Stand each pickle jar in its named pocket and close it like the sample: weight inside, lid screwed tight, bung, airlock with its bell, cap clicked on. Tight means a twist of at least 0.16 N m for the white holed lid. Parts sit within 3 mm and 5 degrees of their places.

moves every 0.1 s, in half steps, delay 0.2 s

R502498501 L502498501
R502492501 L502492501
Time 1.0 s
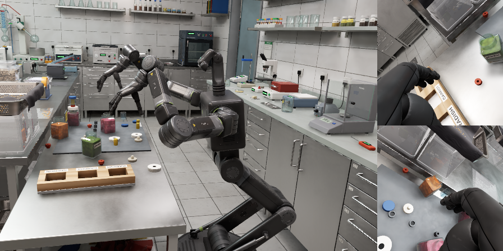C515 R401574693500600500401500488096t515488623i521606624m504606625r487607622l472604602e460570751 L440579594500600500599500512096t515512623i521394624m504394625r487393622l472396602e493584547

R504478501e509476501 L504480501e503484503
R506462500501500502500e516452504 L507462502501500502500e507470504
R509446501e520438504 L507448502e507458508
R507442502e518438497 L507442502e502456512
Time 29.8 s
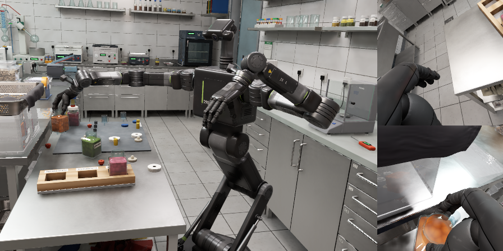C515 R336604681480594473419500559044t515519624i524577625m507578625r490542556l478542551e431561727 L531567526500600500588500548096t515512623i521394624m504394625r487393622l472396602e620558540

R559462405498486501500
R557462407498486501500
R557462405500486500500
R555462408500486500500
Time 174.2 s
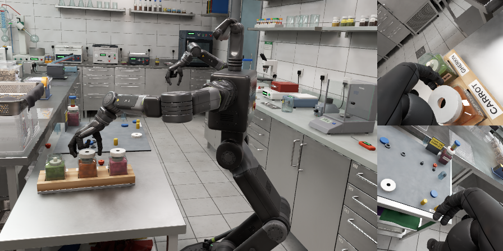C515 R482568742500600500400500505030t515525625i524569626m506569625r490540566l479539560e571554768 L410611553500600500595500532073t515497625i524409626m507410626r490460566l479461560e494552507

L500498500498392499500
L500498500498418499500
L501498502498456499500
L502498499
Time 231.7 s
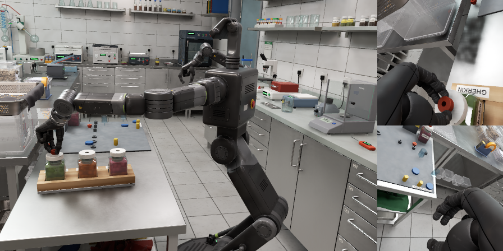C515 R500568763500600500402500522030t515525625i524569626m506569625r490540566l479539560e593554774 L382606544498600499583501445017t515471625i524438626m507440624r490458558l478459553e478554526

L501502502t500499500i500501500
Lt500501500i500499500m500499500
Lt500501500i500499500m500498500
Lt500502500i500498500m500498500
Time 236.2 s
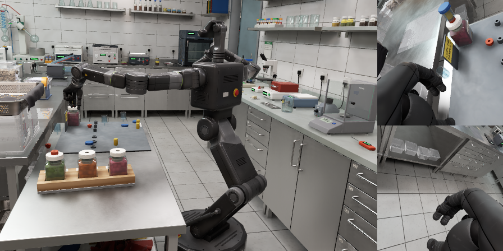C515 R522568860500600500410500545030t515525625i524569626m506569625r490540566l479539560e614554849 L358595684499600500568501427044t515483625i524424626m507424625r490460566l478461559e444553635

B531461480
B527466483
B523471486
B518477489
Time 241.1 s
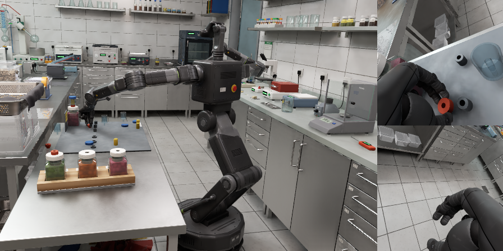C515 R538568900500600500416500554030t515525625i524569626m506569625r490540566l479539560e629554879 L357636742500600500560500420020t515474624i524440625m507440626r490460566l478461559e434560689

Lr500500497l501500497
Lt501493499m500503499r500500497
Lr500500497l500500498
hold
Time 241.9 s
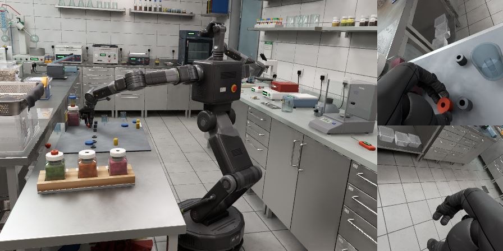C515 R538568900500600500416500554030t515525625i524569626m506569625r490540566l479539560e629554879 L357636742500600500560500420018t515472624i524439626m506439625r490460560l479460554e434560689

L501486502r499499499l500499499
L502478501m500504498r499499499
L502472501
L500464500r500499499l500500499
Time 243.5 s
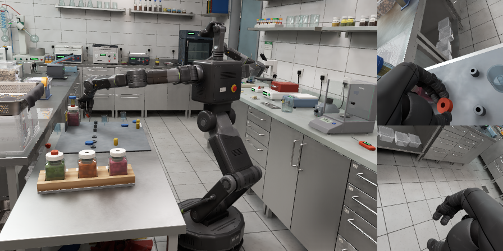C515 R538568900500600500416500554030t515525625i524569626m506569625r490540566l479539560e629554879 L356617741500600500561500421018t514472624i524440625m506439625r490457557l478459552e436556686

L464400480500486500500
L464402480500486500500
L469412482502488499500
L477430486502490499500e484486522
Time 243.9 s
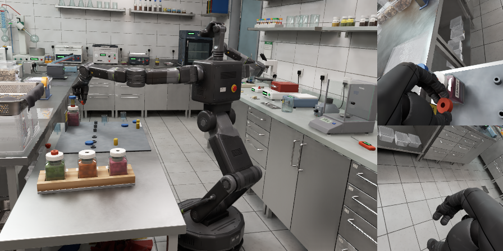C515 R538568900500600500416500554030t515525625i524569626m506569625r490540566l479539560e629554879 L349597737500600501568501427018t514472624i524440625m506439625r490457557l478459552e435555687

L487460491e490488514
L495482497e495494504
Le498500499
hold
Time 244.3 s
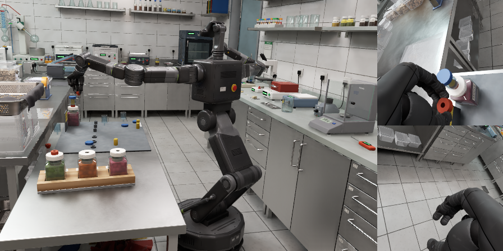C515 R538568900500600500416500554030t515525625i524569626m506569625r490540566l479539560e629553879 L345585734500600502572501431018t514472624i524440625m506439625r490457557l478459552e432552691

hold
hold
B498502502
B493507508
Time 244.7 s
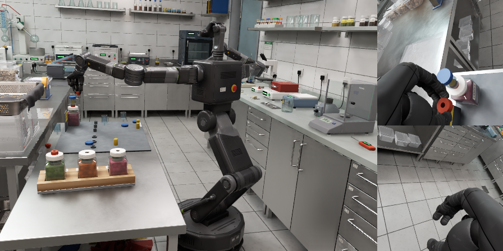C515 R538568900500600500416500554030t515525625i524569626m506569625r490540566l479539560e629554879 L345585734500600502572501431018t514472624i524440625m506439625r490457557l478459552e432552691

B486514517
B478522527
B471529535
B464534542
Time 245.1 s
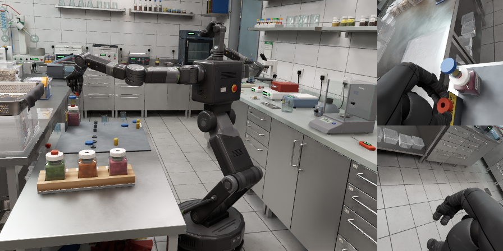C515 R534569896500600499414500551030t515525625i524569626m506569625r490540566l479539560e626554877 L346585723500600501575501433018t514472624i524440625m506439625r490457557l478459552e434552685

L500500494 B459538548
B455542553
B452545557
B451545557
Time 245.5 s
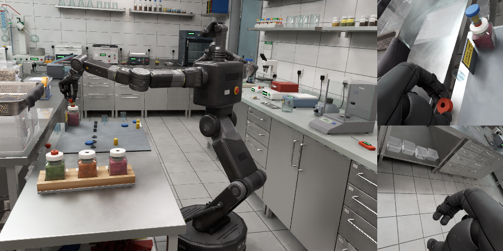C515 R518568870500600500408500539030t515525625i524569626m506569625r490540566l479539560e614553865 L354585674500600502583501444018t514472624i524440625m506439625r490457557l478459552e446552651

B450546558
B451545557
B455542553
B458540550
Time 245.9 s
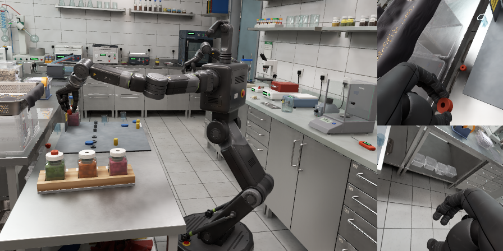C515 R502568834500600500403500523030t515525625i524569626m506569625r490540566l479539560e597554847 L374585613499600502591501459018t514472624i524440625m506439625r490457557l478459552e468552607

B464535543
B469530536
B475523529
B483516520
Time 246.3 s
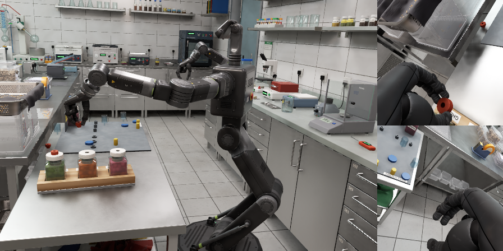C515 R495567803500600500400500509030t515525625i524569626m506569625r490540566l479539560e586554829 L399585567499600502596502472018t514472624i524440625m506439625r490457557l478459552e494552573

B492509511
hold
L494500506498500499500
hold
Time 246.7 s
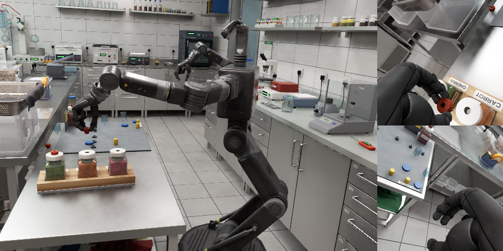C515 R493567792500600500400500503030t515525625i524569626m506569625r490540566l479539560e582554821 L410585551498600502597502477018t514472624i524440625m506439625r490457557l478459552e507552559

Lt502490498m500503499r500499499l500499499
hold
hold
hold
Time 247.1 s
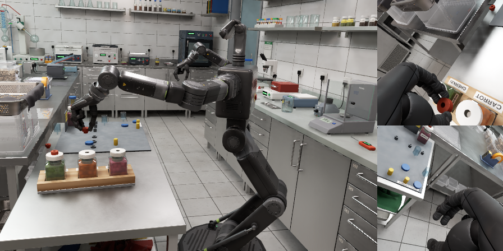C515 R492568793500600500400500504030t515525625i524569626m506569625r490540566l479539560e581554821 L409585552499600501597501477018t514472624i524440625m506439625r490457556l478458551e507552559

hold
hold
L500526506
L500554506
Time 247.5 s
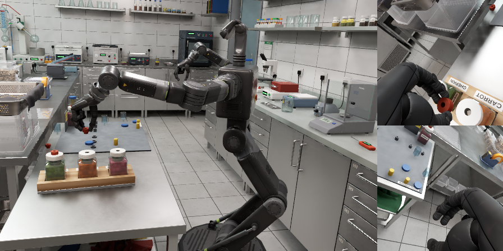C515 R492568793500600500400500504030t515525625i524569626m506569625r490540566l479539560e581554821 L409585552499600501597501477018t515472624i524440625m506439625r490456556l478458551e507552559

L500572508
L498568507
L498548507
L499524504
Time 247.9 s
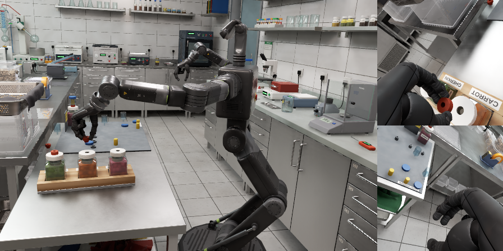C515 R492568793500600500400500504030t515525625i524569626m506569625r490540566l479539560e581554821 L409596553499600501597501477018t515472624i524440625m506439625r490456556l478458551e508554559

L501506504
hold
hold
hold
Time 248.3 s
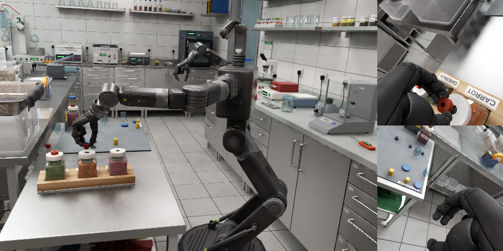C515 R492568793500600500400500504030t515525625i524569626m506569625r490540566l479539560e581554821 L409601553499600501597501477018t515472624i524440625m506439625r490456556l478458551e508555558

L501502504489500504500
L504506505478500505500
L504508507475502506500
L504506507475500506500
L503508510468500506500
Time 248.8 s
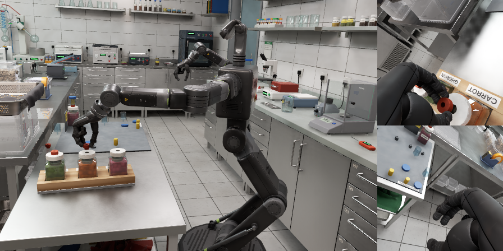C515 R492568793500600500400500504030t515525625i524569626m506569625r490540566l479539560e581554821 L409602553497600494597501477018t515472624i524440626m506439625r490456556l478458551e510555557

L504508511462500507500
L502508514467500508500
L502506512475500508500
L500504508487500504500
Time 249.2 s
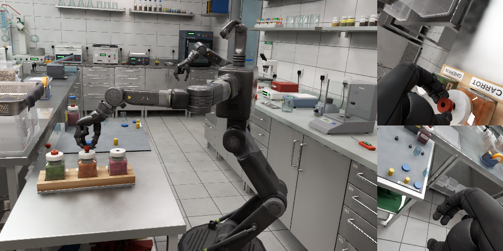C515 R492568793500600500400500504030t515525625i524569626m506569625r490540566l479539560e581554821 L410604554493596473597500476018t515472624i524440626m506439625r490456556l478458551e513554556

hold
L501500504
hold
L501498502508500498500t500491498i499506498m500503499
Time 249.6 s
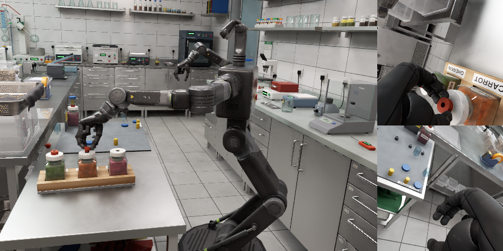C515 R492568793500600500400500504030t515525625i524569626m506569625r490540566l479539560e581554821 L410605555490592462597501476018t515472624i524440626m506439625r490456556l478458551e515554555

L499498496515500495500
L498498492525500492500
L499500490533500492500
L498500488538500493500
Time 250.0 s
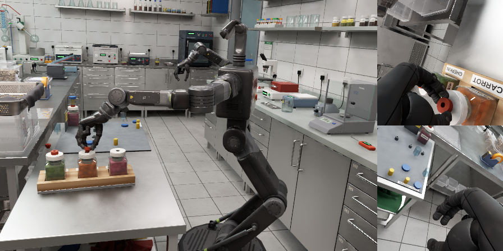C515 R492568793500600500400500504030t515525625i524569626m506569625r490540566l479539560e581554821 L410605555491593465597501476018t514472624i524440625m506439625r490456556l478458551e514554556

L498500488536500493500
L498500492525500494500
L499500496516500497500
hold
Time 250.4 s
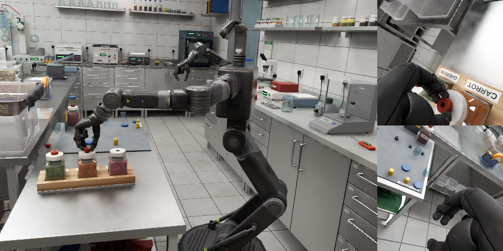C515 R492568793500600500400500504030t515525625i524569626m506569625r490540566l479539560e581554821 L410605554497599490597501477018t514472624i524440625m506439625r490456556l478458551e511555557

L500500500502500499500
hold
hold
L501498502
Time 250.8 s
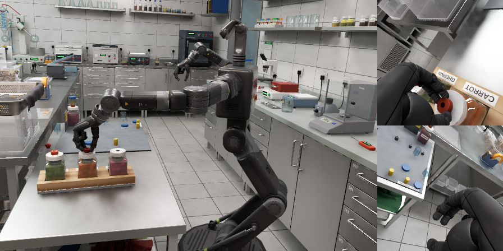C515 R492568793500600500400500504030t515525625i524569626m506569625r490540566l479539560e581554821 L410606553498600497597501477018t514472624i524440625m506439625r490456556l478458551e510556558

Lt501495499i500503499m500502499
L501502502t499500500i500501500m500501500
Lt500501500i500499500m500499500
Lt500501500i500498500m500498500
Lt500502500i500497500m500497500
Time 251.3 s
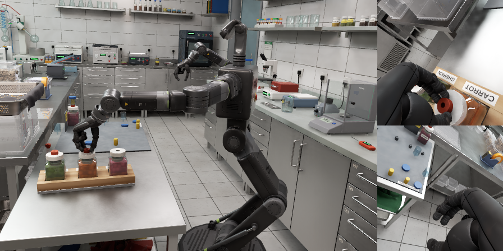C515 R492568793500600500400500504030t515525625i524569626m506569625r490540566l479539560e581554821 L410606553498600497597501477019t513473624i524440626m506438626r490456556l478458551e510556558

Lt500503500i500497500m500497500
Lt501507500i500490500m500491500r500502503l501502503
Lt501508500i500488500m500489500r500501503l500501503
L501494502t501505500r500502506l500501503
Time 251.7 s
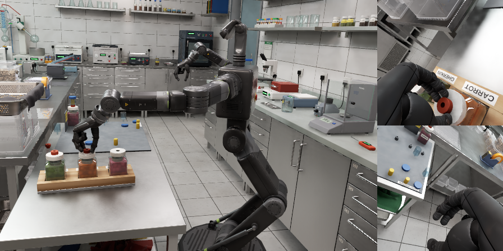C515 R492568793500600500400500504030t515525625i524569626m506569625r490540566l479539560e581554821 L410606553498600497597501477026t513476624i524436626m506435626r490457556l478458551e510556558

L501484502t501502500r500501504l501503504
L501468502t501500500l501502504
L501454502r500500502
L501454502r500500502l500500502
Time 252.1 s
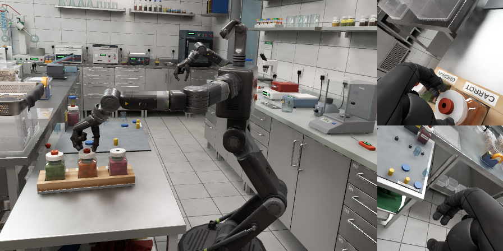C515 R492568793500600500400500504030t515525625i524569626m506569625r490540566l479539560e581554821 L410605553498600497597501477043t514482624i524425626m506425626r490459562l479461556e510555558

Lr500500502
Lr500500502l500500502
hold
Lr500501501
